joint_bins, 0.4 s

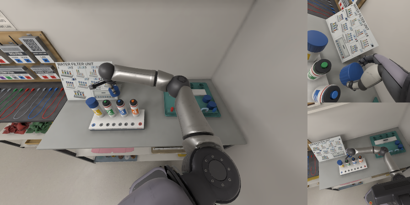R joints 92 31 95 84 -121 -77 61, 618 -59 248, 0 0 -100, 100 -9 0, 51, tips 12 7 104, 20 70 105, 5 71 105, -8 36 47. Torso joints 769. Base. Head -31 52. Camera 116 -40 675, 53 -32 -79, -51 -86 0

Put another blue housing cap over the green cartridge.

128 107 125 123 127 129 132 113 128 128 128 128 128 128 128 128 128 128 128 128 126 128 128 128 128 128
